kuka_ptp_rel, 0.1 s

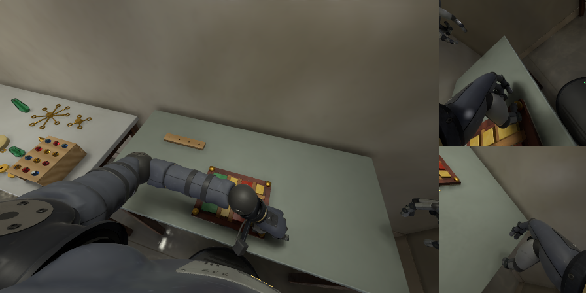R joints 74 111 -93 123 -88 35 168, 357 -441 166, 0 0 -100, 94 35 0, 54, tips 15 12 124, 24 81 126, 6 81 126, -10 40 66, -21 39 59. L joints 44 20 -89 117 42 -58 5, 265 -95 25, 0 -1 -100, 1 100 -1, 14, tips 17 -27 104, 17 -68 108, 6 -43 74, -10 -41 64, -21 -39 59. Torso joints 781. Base. Camera 119 24 635, 58 17 -80, 28 -96 0

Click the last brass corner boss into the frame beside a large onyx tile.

R: PTP_REL {A1 0.00, A2 0.03, A3 0.07, A4 0.12, A5 -0.12, A6 0.06, A7 0.16}
L: PTP_REL {A1 0.05, A2 0.09, A3 0.04, A4 0.19, A5 0.04, A6 -0.07, A7 0.04}
L: GRIP(14.9)
